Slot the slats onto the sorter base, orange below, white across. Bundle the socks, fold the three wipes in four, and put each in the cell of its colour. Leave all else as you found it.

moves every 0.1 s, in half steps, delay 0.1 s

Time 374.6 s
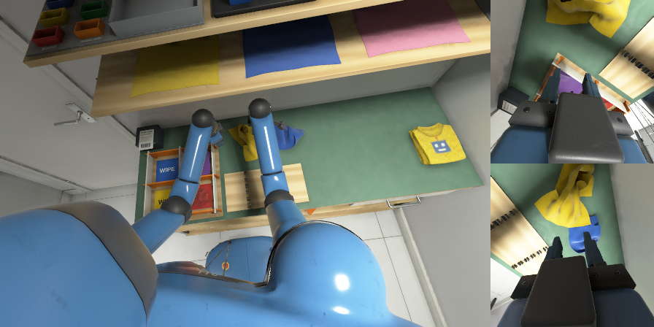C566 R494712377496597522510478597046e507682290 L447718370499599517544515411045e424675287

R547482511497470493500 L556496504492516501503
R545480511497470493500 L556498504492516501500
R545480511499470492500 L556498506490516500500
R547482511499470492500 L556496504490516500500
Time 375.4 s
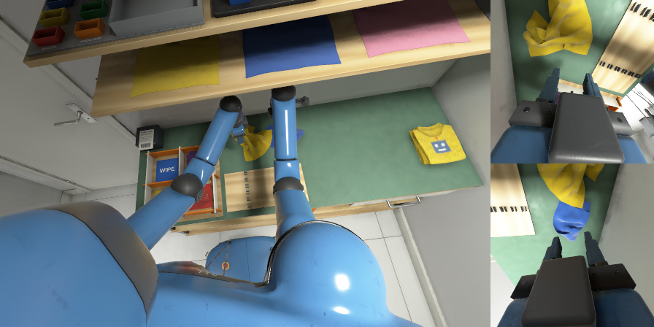C566 R514704383498598518462483591050e514676298 L472717373500600502520502402048e438657299

R517492505498490498500 L522498501496506499500
R510496501500494498500
L502498500
hold
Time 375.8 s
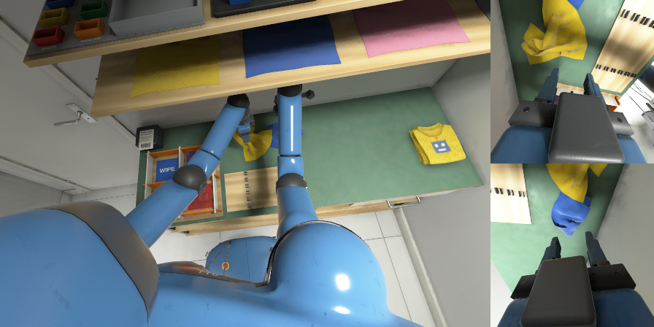C566 R517703383498598517457484589050e515676299 L475717373500600500517500401051e440654301

R498498500
hold
hold
hold
R500502500 L500502500
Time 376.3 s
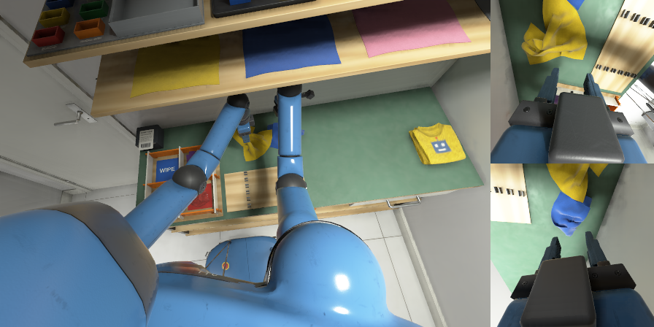C566 R517703383498598517457483589050e515675299 L475717373500600500517500402051e440654301

R500512500e500512500 L500512498e500514500
R500524498e500526500 L500524498e500528498
R500536498e500538500 L500536500e500538500
R500546500e500542498 L500546502e500540500
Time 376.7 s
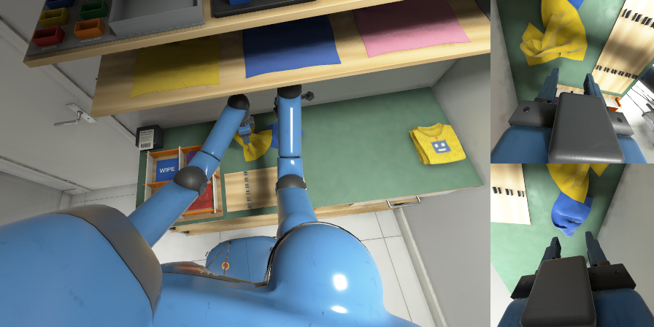C566 R517707383498598517457483589050e515681299 L475721373500600500517500402051e440659301

R500552500e500544498 L500552500e500540500
R500546500e500542498 L500546500e500540500
R500540500e500540500 L500538500e500542500
R498538500e500540502 L500538500e500542500
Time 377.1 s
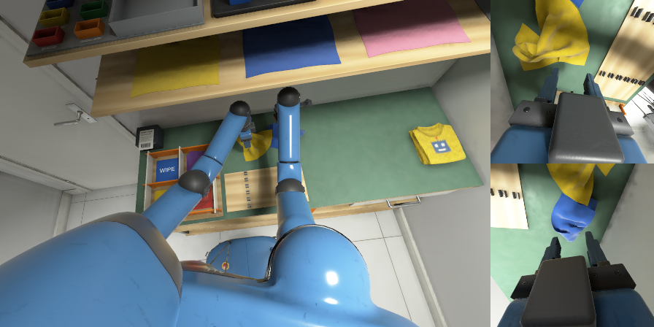C566 R517719383498598517457484589050e515690299 L475733373500600500517500402051e440668301

R498540500e500542500 L500542498e500542500
R500540500e500542500 L500542500e500542500
R500542500e500542500 L500542500e500542500
R500540500e500540500 L500540500e500542500
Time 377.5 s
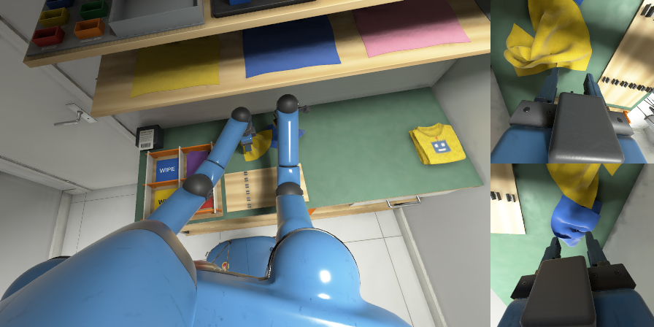C566 R517728383498598517457483589050e515700299 L475742373500600500517500402051e440677302

R500538500e500540500 L500538498e500542498
R500536498e500540500 L500538500e500542498
R500538498e500542500 L500538500e500542500
R500536500e500540502 L500534500e500544500
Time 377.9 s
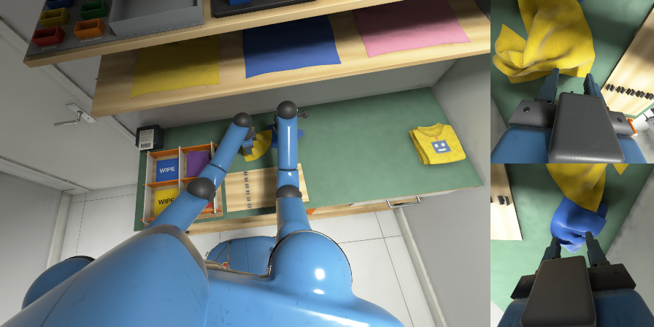C566 R517737383498598517457483589050e515709299 L475751373500600500517500402051e440686301

R500524500e499532504 L500524500e500538498
R500510500 Le500520498
hold
hold
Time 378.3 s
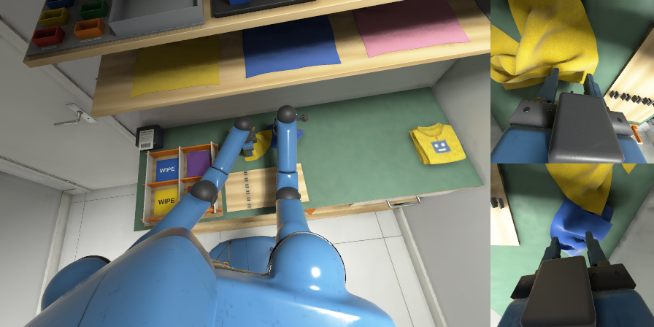C566 R517740384498598517457483589050e515713299 L475754373500600500517500402051e440691301

hold
hold
L489510492500504500497
L482518487500506500500
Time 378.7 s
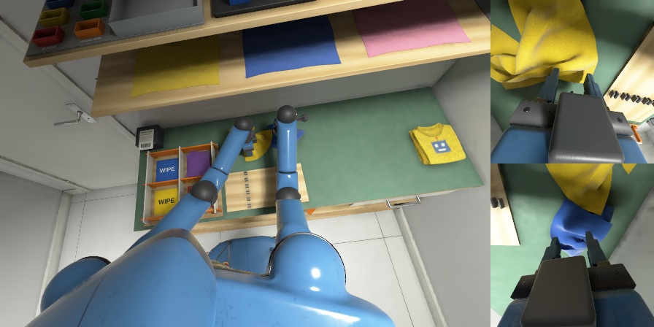C566 R517741383498598517457483589050e515713299 L474755372500600500516500401051e439693301

L485524490
L493524495
L496516497
hold
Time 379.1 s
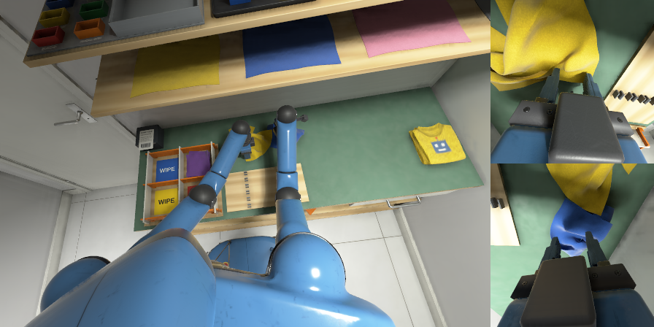C566 R517740383498598517457483589050e515713299 L472758371500600501515501401048e438696299

L500506500
hold
hold
hold
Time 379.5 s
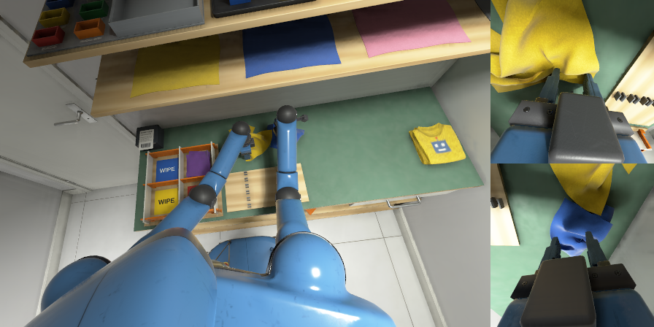C566 R517741383498598517457483589050e515713299 L472760371500600500515500401048e438696299

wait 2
L500502500
L500504500
L500506500
hold
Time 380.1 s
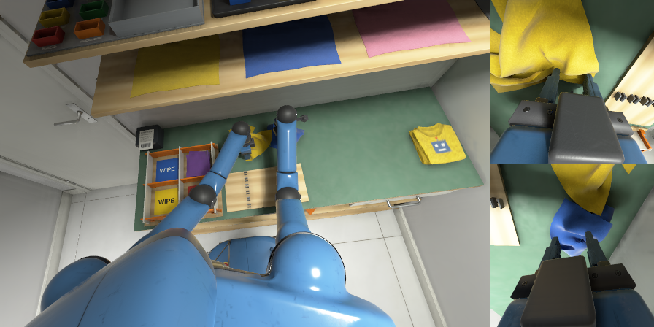C566 R517740383498598517457483589050e515713299 L472760371500600500515500401048e438695299

L500506498
L500506498500500500496
L498506498
L498508498498500500495
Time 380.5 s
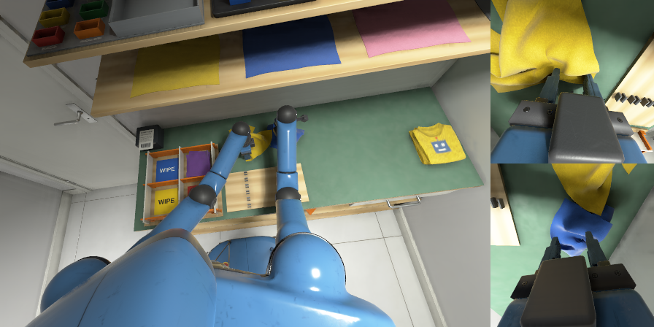C566 R517740383498598517457483589050e515713299 L472760371500600501515501401048e437696299

hold
L499508496498500502496
hold
L501508496498502502496
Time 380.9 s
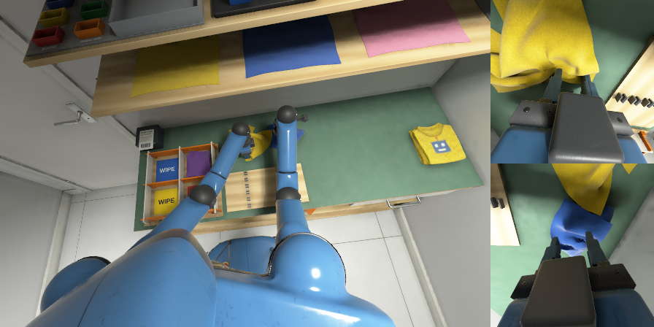C566 R517741383498598517457483589050e515713299 L472760371500600501515501401039e438696299

hold
L499508496498500500495
hold
L499508496498500500495
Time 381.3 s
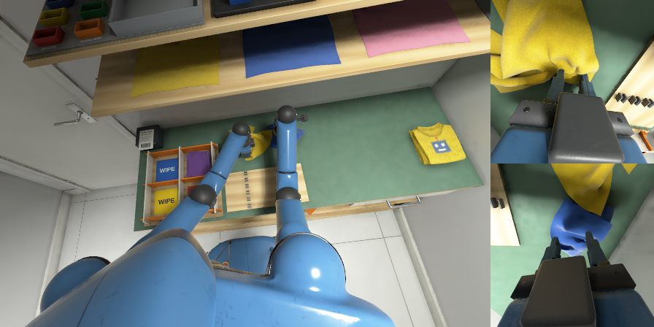C566 R517741383498598517457483589050e515713299 L472760371500600501515501401032e438696299

hold
L499508496496500501496
hold
L499508494498500502495
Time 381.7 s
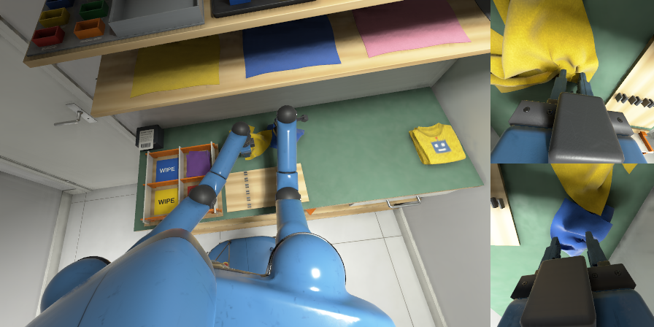C566 R517740383498598517457483589050e515713299 L472760372500600501515501401024e438695299

hold
L499508494498502500495
hold
L501508496498500500485
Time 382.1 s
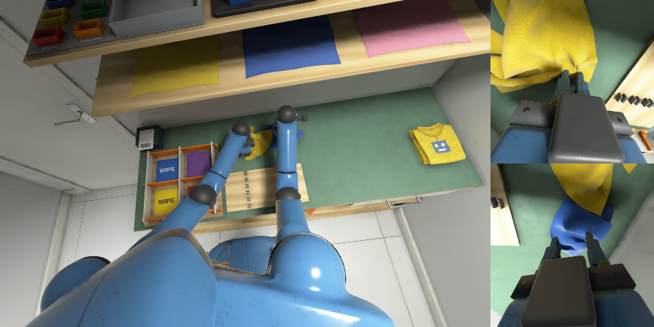C566 R517740383498598517457483589050e515713299 L472760371500600501514501401015e437696299

hold
L499510496498500502500
hold
hold
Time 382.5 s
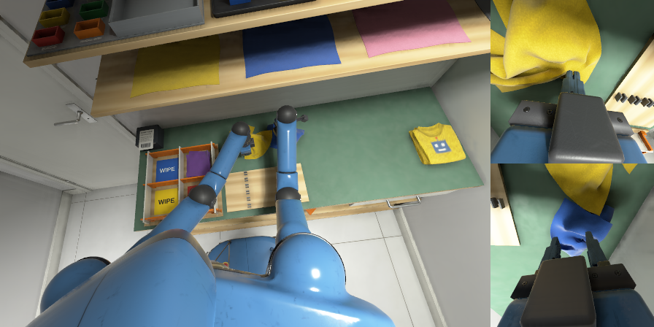C566 R517740383498598517457483589050e515713299 L472760371500600501515501401002e438695299

hold
L499508496
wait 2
L498500498
hold
L498502498
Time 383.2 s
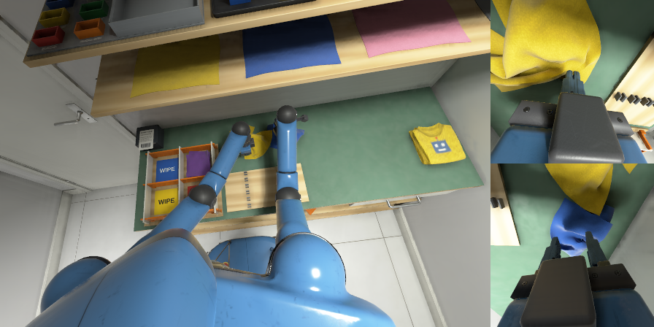C566 R517741383498598517457483589050e515713299 L472760371500600500515500401002e438695299

hold
hold
L495496495500494500500
L490488488500486500500
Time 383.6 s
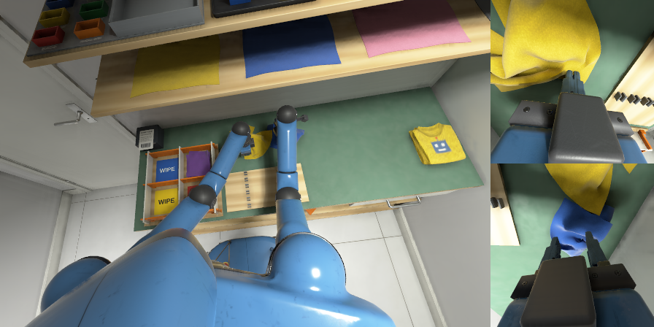C566 R517741383498598517457483589050e515713299 L471759370500600500518500402002e437697298

L480484483500476500500
L471482475500470500500
L464488470498468500500
L460494468498466500500
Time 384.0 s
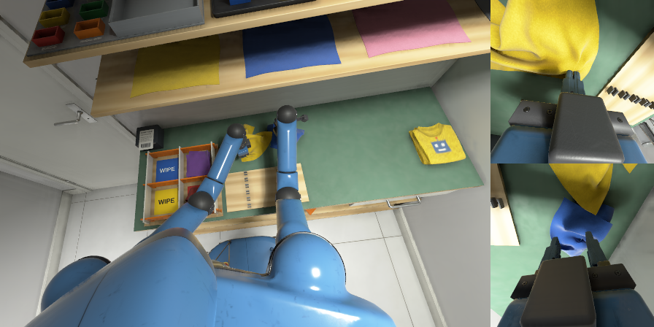C566 R517741383498598517457483589050e515713299 L466756366500600500537500407002e433705293

L458496469500466500500
L460498472500468502500
L469498477498474502500
L480498483498482500500
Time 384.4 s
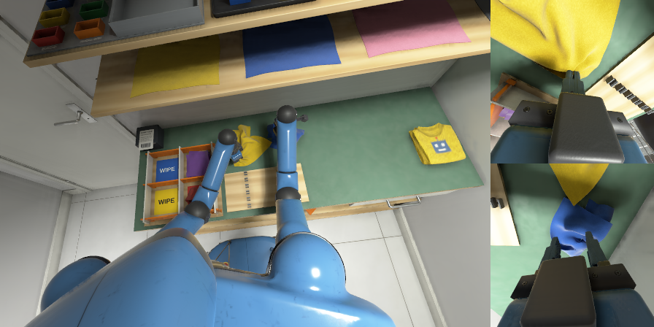C566 R517740383498598517457483589050e515713299 L457755359500600500559500419002e428712287

L489498490
L496498497500498500500
L500500500
hold
hold
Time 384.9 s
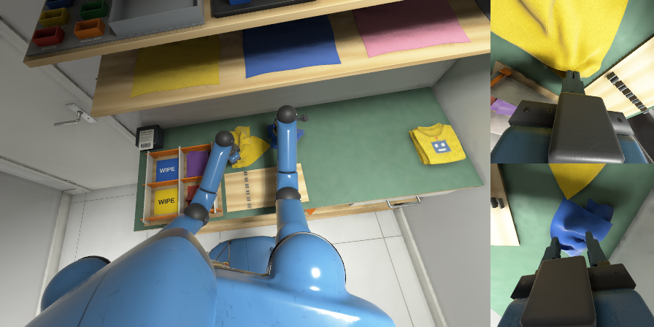C566 R517741383498598517457483589050e515713299 L456755358500600500561500420002e427712286

R486502500498494500500
R471506502494486499500
R455512503490478497500
R441516503486472496500
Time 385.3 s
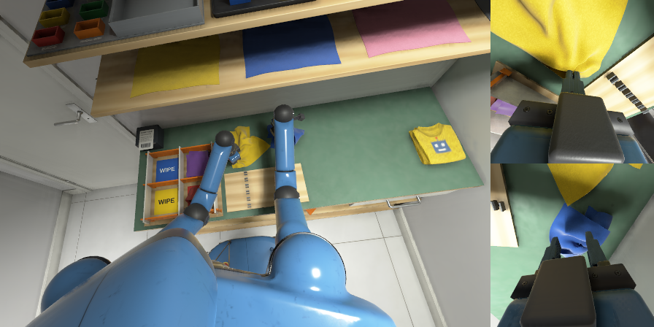C566 R509743384498599511445489583050e513712301 L456755358500600500561500420002e427712286

R433518502484468496500
R435520502486468496500
R443528503490470497500
R451536501492472497500
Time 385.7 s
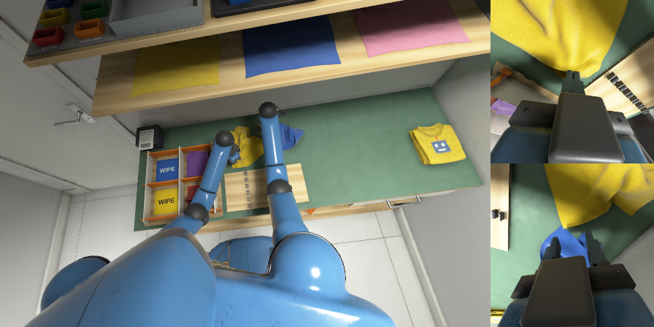C566 R497747385499600502429498570050e506707306 L456755358500600500561500420002e427712286

R468538499494480497500
R484532500500488500500
R494518499
hold
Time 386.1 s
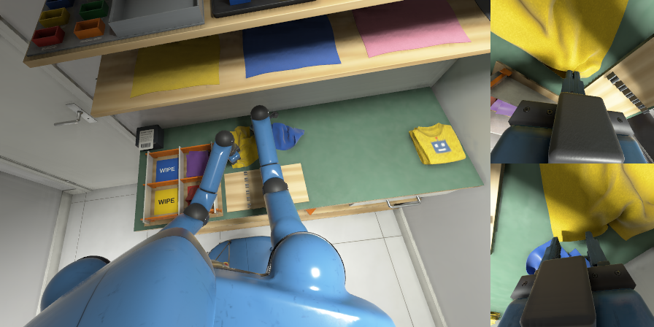C566 R492754384500600500422500562050e504707306 L456755358500600500561500420002e427712286

R500498500500500500500
hold
hold
R498510500500498500500
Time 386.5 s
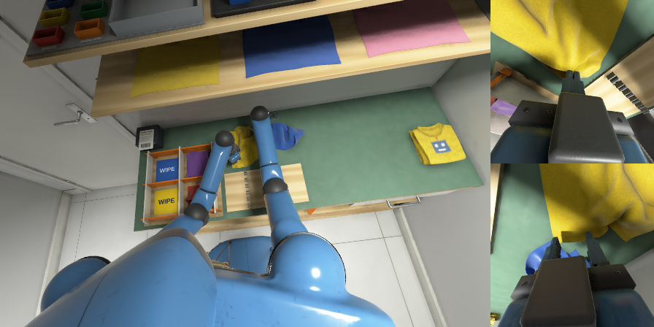C566 R492754384500600500422500562050e504707306 L456755358500600500561500420002e427712286

R496518501500494500500
R496522501
R498520500500498500500
R498514500
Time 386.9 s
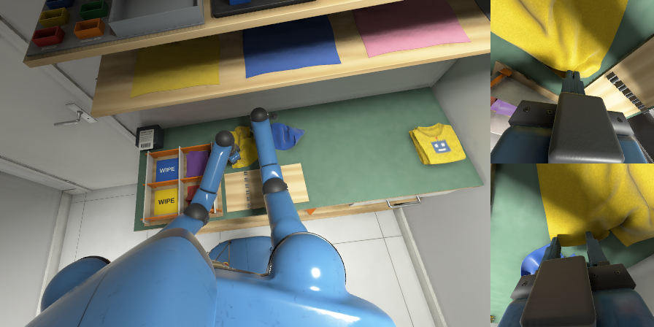C566 R492759385500600500420500560050e504707306 L456755358500600500561500420002e427712286

hold
R500498500
hold
hold
hold
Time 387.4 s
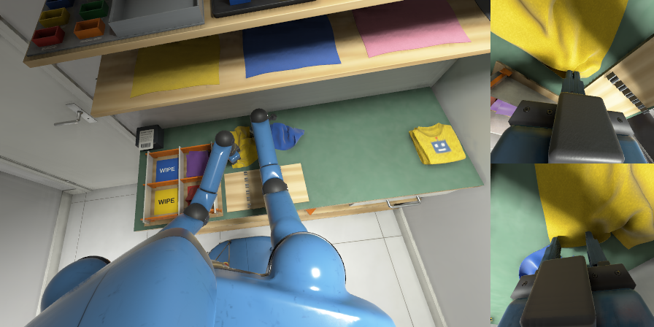C566 R491759385500600500420500560050e503707306 L456755358500600500561500420002e427712286

R500502500
R500506500
R500506500
R500508498500500500497
R500510498500500500508
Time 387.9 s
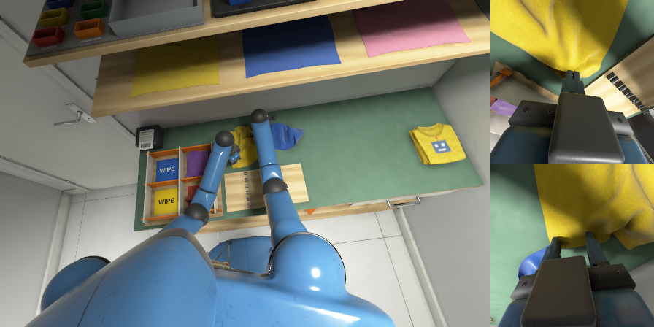C566 R491760385500600500420500560050e504707306 L456755358500600500561500420002e427712286

R500512498
R500512498500500500505
hold
hold
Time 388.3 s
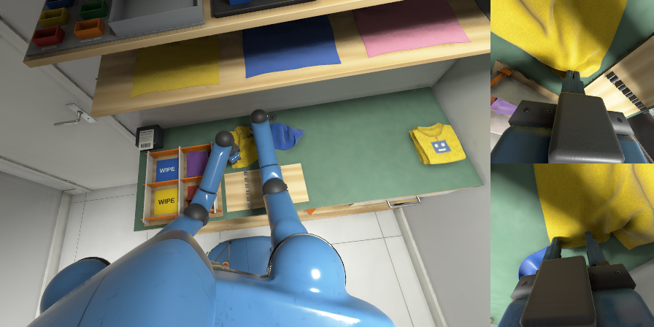C566 R491760385501600501420500560049e503707306 L456755358500600500561500420002e427712286

hold
hold
R500510498
R500510498498500502505
hold
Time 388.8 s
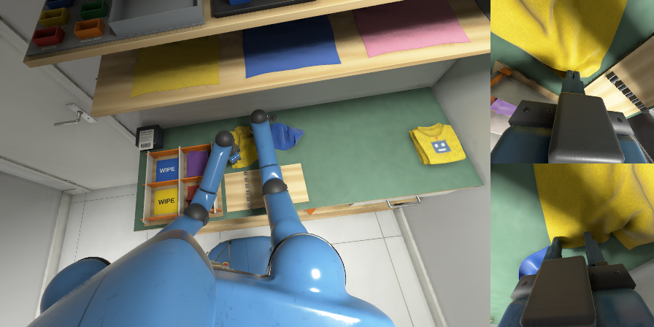C566 R491760385500600500420500560042e504707306 L456755358500600500561500420002e427712286

hold
hold
R500512498500500500505
hold
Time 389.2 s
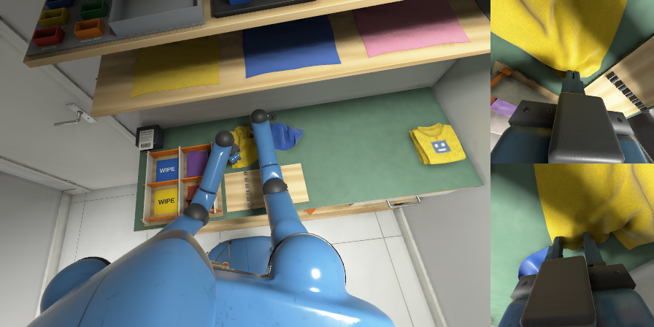C566 R491760385500600500420500560038e504707306 L456755358500600500561500420002e427712286

hold
R500510500
R500510500498500500506
hold
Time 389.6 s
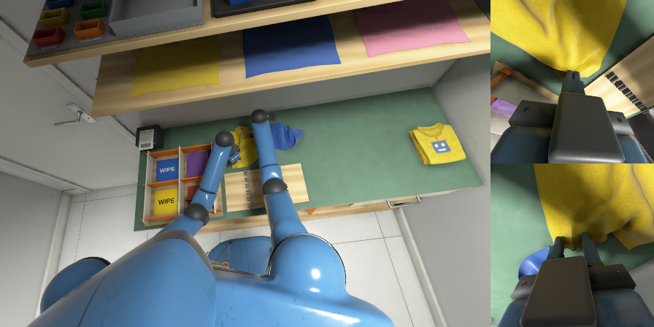C566 R491760385500600500420500560035e503706306 L456755358500600500561500420002e427712286

R500512498500500500490
R500510498
R500510498500500500505
hold
hold
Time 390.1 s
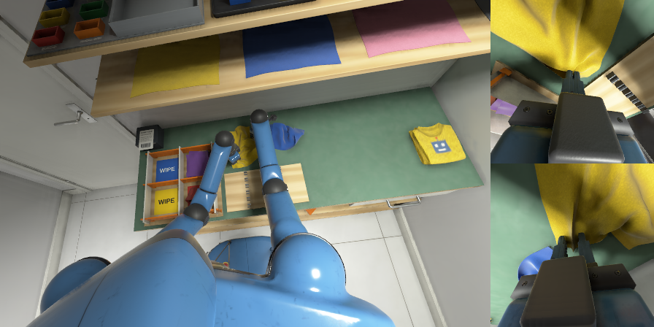C566 R491760385500600501420500560025e503707306 L456755358500600500561500420002e427712286

R500512498
hold
hold
R501510496498500502496
hold
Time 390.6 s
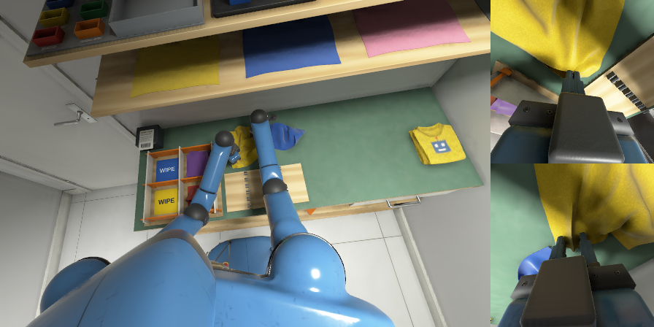C566 R491760385500600501420500560030e504707306 L456755358500600500561500420002e427712286

hold
R501512496
hold
R500510498
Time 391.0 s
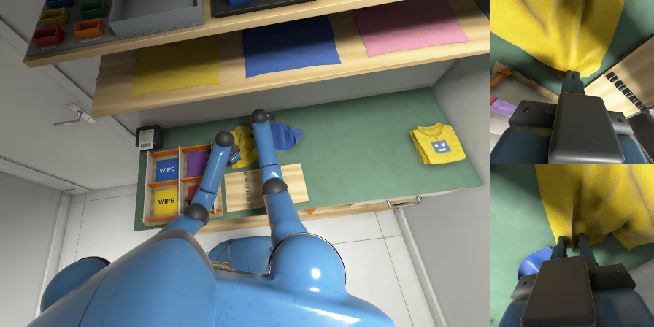C566 R491760385500600501420500560026e504707306 L456755358500600500561500420002e427712286

R500510498498500500495
hold
hold
hold
R500510498500500500495
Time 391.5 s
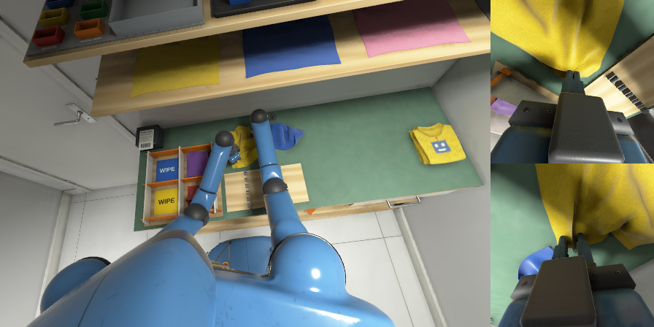C566 R491760385500600500420500560022e504706306 L456755358500600500561500420002e427712286

hold
hold
hold
R500510498498500500496
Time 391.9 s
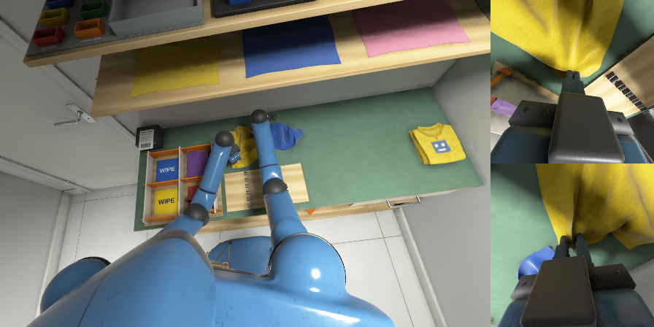C566 R491760385500600500420500560015e504707306 L456755358500600500561500420002e427712286

hold
hold
hold
R500510498500500502493
R500510498500500500493
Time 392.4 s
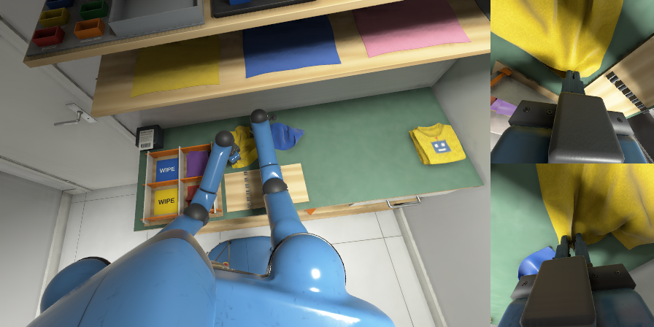C566 R491760385500600500420500560007e504707306 L456755358500600500561500420002e427712286

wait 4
R500512498
hold
R500510498
hold
hold
hold
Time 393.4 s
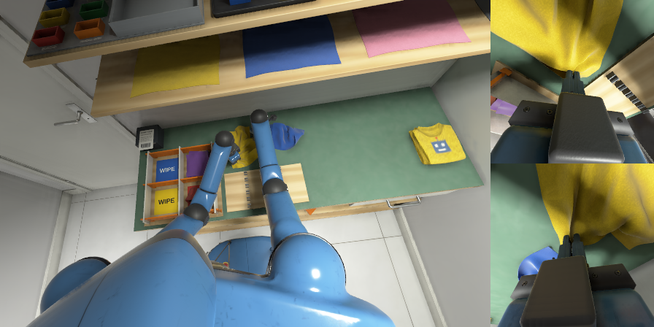C566 R491760385500600501420500560007e503707306 L456755358500600500561500420002e427712286

R500512498
hold
hold
R500510498
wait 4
R500512498
hold
hold
R500510498
hold
hold
hold
R500512498
hold
hold
R500510498
hold
hold
hold
